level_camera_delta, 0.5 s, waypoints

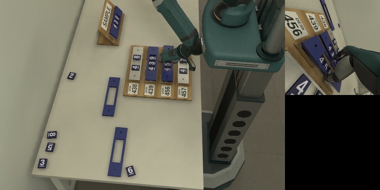R 131 1157 1031, 3 90 44, -100 0 7, 32, tips 15 14 125, 15 78 125, 6 44 64. Base. Camera 1989, 0 81 58, 100 0 0

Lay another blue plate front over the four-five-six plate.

R501502502500500500486t499508499i501492499m500500500 B500500500
